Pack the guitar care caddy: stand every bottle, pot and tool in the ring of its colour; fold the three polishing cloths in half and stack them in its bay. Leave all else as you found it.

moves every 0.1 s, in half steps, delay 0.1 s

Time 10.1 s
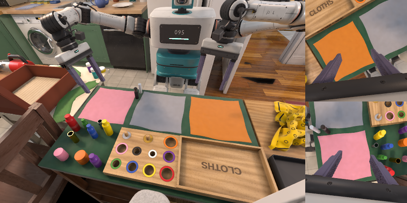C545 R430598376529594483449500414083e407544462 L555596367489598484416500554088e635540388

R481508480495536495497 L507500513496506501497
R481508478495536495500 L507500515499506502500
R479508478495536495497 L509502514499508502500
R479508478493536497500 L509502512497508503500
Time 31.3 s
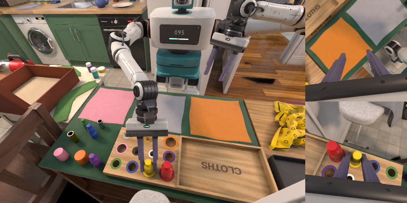C545 R489625294498582442400500503031e461562402 L564597383475594477433500574062e654549402

R500510500
hold
R500510500502500500500
R500502500500500500500
hold
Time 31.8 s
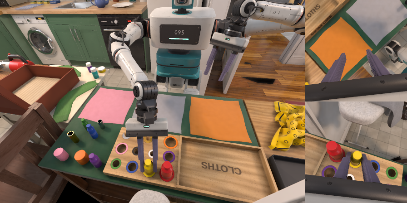C545 R489625294499582442400500503031e461562402 L564597383475594477433500574062e654549402

hold
hold
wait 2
R500502500502500500515
hold
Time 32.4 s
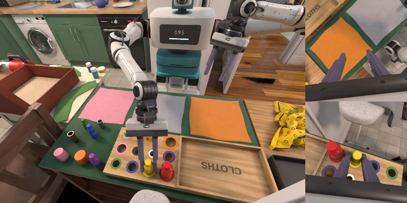C545 R489625294498581442400500503031e461562402 L564597383475594477433500574062e654549402

hold
hold
hold
R500498500
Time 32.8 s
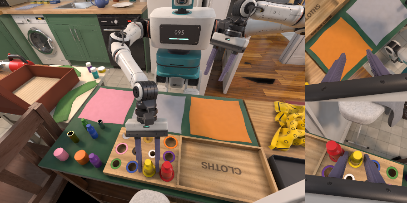C545 R489626294499582443400500503046e461562402 L564597383475594477433500574062e654549402

hold
hold
R499490502
R500478508
R501460514
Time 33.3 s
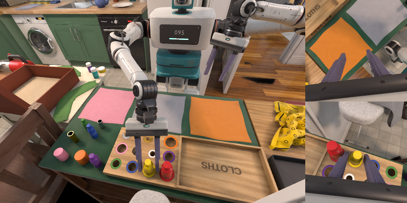C545 R489624295499582443400500503046e461562402 L564597383475594477433500574062e654549402

R501444520
R496428528
R489424533500502500500
R467442543500504500500
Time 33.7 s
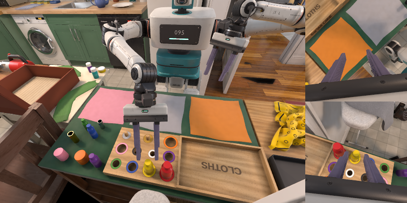C545 R489611300498582442400500503046e456554404 L564597383475594477433500574062e654549402

R446468549502506500500
R430488553502506500500
R426498554502506500497
R424502552502508500500
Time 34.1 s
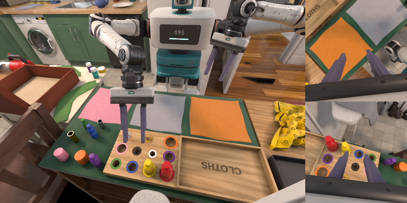C545 R477604311496582442400500507046e442546412 L564597383475594477433500574062e654549402

R424502552502508500500
R424502552502508500500e442490552
R424500552500508502496
R426500552500508502500
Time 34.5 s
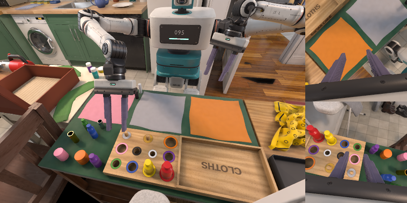C545 R460604323493582443401500513042e428545424 L564597383475594477433500574062e655549402

R426502552502508500500
R424500552502508500500
R424500552502508500500
R426502552502508500500
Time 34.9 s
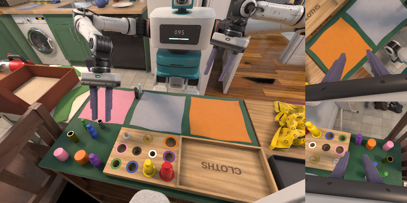C545 R444604334489582443402500519042e416546437 L564597383475594477433500574062e655549402

R426502552500508500497e465510563
R426500552500508502500
R427504550502506501500
R435526538502506500500
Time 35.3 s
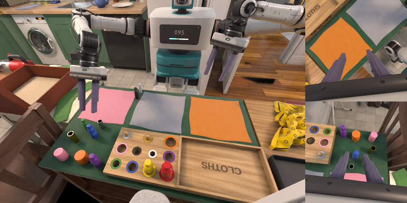C545 R428604346486581444403500524042e408549451 L564597383475594477433500574062e654549402

R446548523500506500500
R466566502
R484570485
R494566481e505510476
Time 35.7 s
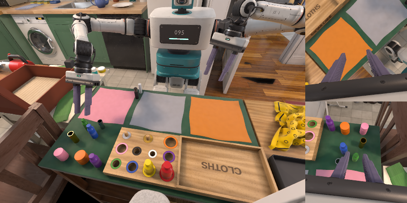C545 R418616349484582444404500527039e405555458 L564597383475594477433500574062e654549402

R496556484
R499544488
R498536490
R498522492
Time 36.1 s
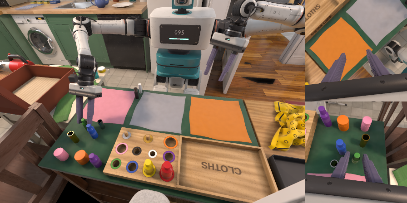C545 R417627346484582445404500527039e405557454 L564597383475594477433500574062e654549402

R499514496
hold
hold
hold
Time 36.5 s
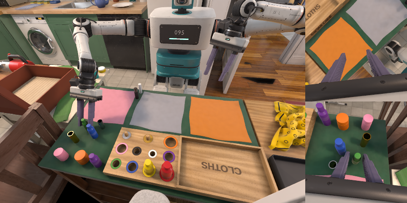C545 R417630345484582444404500527039e406558453 L564597383475594477433500574062e654549402

R500500500500500500491
hold
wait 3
R500500500500500500491
hold
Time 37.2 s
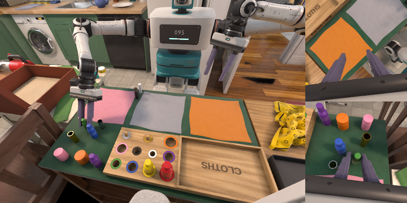C545 R417630345484582444404500527030e406558453 L564597383475594477433500574062e654549402

R500500500500500500491
hold
hold
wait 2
R500490500
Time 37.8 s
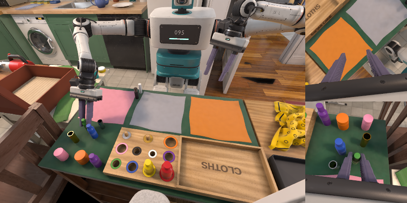C545 R417630345484582444404500527023e406558453 L564597383475594477433500574062e654549402

R500476500
R500454500
R500436500
R500422500e503472505
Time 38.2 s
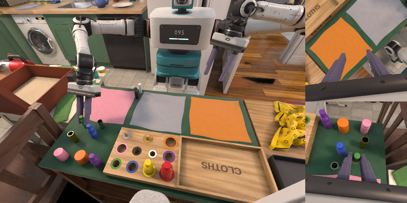C545 R417623345484582444404500527023e406557454 L564597383475594477433500574062e654549402

R505414495e508466498
R523428476
R541450456
R554476440500498500500
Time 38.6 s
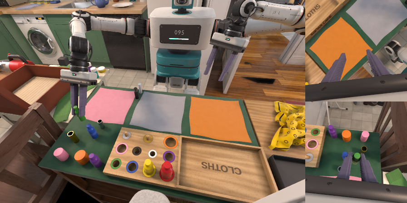C545 R420606342484582445404500527023e407551452 L564597383475594477433500574062e654549402

R563494434
R564502432500498500500
R564502432498498500500
R565502434498496500500
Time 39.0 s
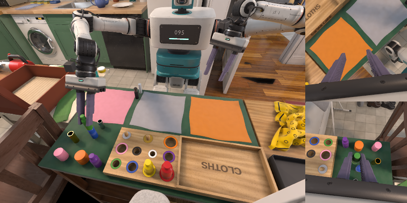C545 R433605327485582445403500526023e416547437 L564597383475594477433500574062e654549402

R565502434e559494435
R564500432
R564502432498498500500
R563510434
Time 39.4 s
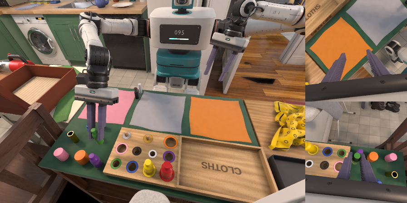C545 R447605312486582445403500524023e429547422 L564597383475594477433500574062e654549402

R556522442498498500500
R538540460498498500500
R518552479
R503552493
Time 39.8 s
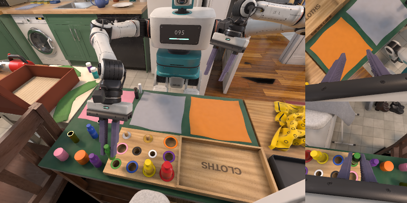C545 R458612301487582445403499523023e442551411 L564597383475594477433500574062e654549402

R500542498
R500528500
R500518502
hold
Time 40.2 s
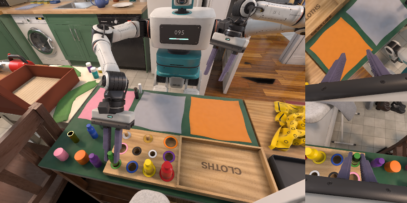C545 R458620301487582444403500523023e443556409 L564597383475594477433500574062e654549402

R498502500
hold
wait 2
R500502500
R502504500
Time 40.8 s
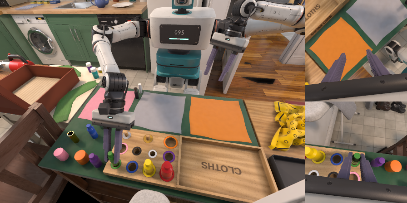C545 R458621301487582444403500523023e443556409 L564597383475594477433500574062e654549402

R502504500
R500504500
R500508500
R500510500
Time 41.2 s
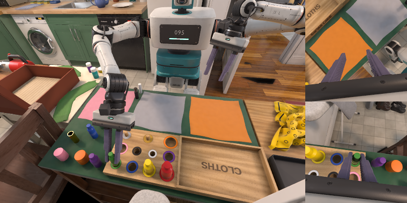C545 R458622301487582444403500523023e443557409 L564597383475594477433500574062e654549402

R500510500
R500510500
R500510500
R500510500
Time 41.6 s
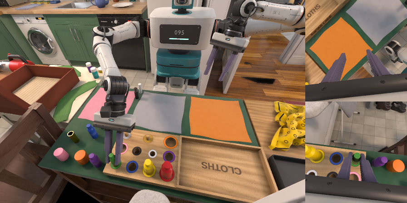C545 R458624301487582444403500523023e443558409 L564597383475594477433500574062e654549402

R500510500500500498500
R500512500
R500512500
R500510500
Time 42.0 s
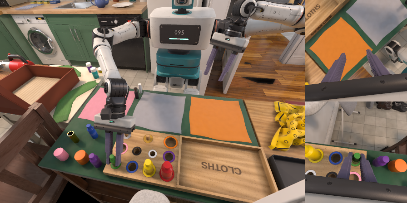C545 R458627301487582444403501523023e442559409 L564597383475594477433500574062e654549402

R502510500
R500510500
hold
R500500500
hold
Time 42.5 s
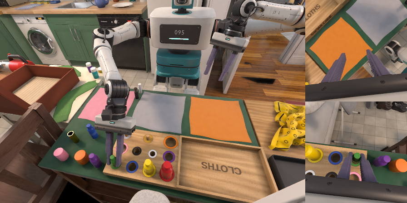C545 R458627301487581443403501523023e442560409 L564597383475594477433500574062e654549402

hold
hold
hold
hold
R500502500500500500515
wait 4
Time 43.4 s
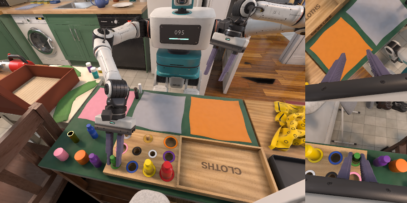C545 R458627301487582444403500523023e442560409 L564597383475594477433500574062e654549402

R500500500
hold
hold
R500490502
R502480508
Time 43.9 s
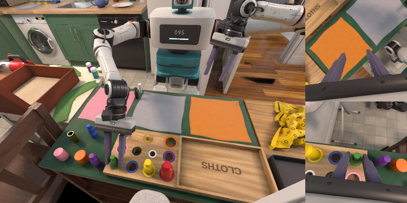C545 R458628301487582444403500523038e442560409 L564597383475594477433500574062e654549402

R503462514
R503446520
R502434528
R498432535
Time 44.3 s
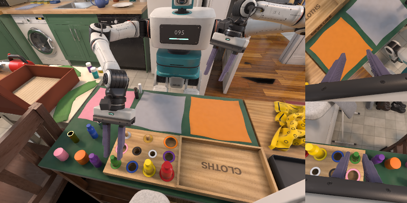C545 R459618305487582443403501523038e440555411 L564597383475594477433500574062e654549402

R478448548
R460470558502502500503
R446488562
R443498563502502501500
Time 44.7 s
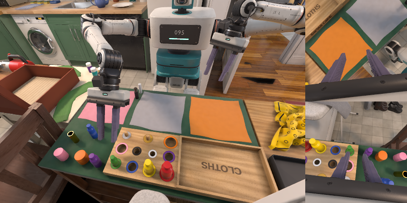C545 R453608316487582444403501523038e431548420 L564597383475594477433500574062e654549402

R443502563
R443502563502502500500e450496561
R441502563502504500500e453498564
R442502561e457506563
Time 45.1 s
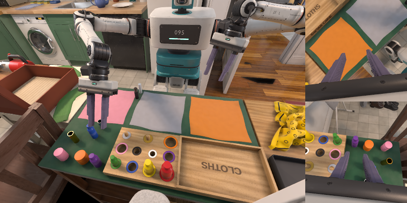C545 R440608330486582444403500525041e419547433 L564597383475594477433500574062e654549402

R445514554500502500503e462514558
R448528543500502500500
R463548519
R482564494
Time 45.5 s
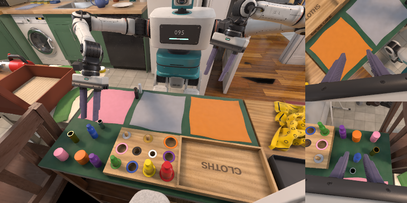C545 R429612340485581444404500527044e410550446 L564597383475594477433500574062e654549402

R492562481
R494552483
R495540487
R497532488
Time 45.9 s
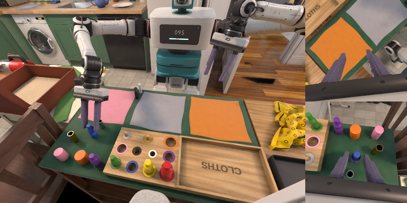C545 R427625337485582445404500527044e410555444 L564597383475594477433500574062e654549402

R498522492
R499512496
R500504498
hold
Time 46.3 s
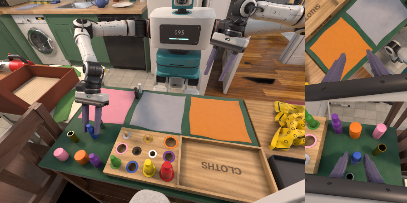C545 R426629336485582445404500527044e411557442 L564597383475594477433500574062e654549402

R500500500
hold
R500500500500500500491
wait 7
R500500500500500500491
hold
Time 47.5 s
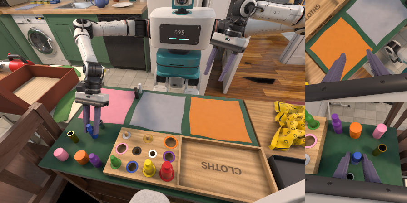C545 R427629336485582444404500527035e411557441 L564597383475594477433500574062e654549402

R500500500500500500491
hold
hold
hold
R500490500500500500491e503488497
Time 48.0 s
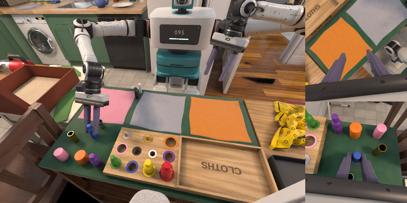C545 R427629336485582444404500526027e411557441 L564597383475594477433500574062e654549402

R500476500
R500454500
R502438500
R515426493
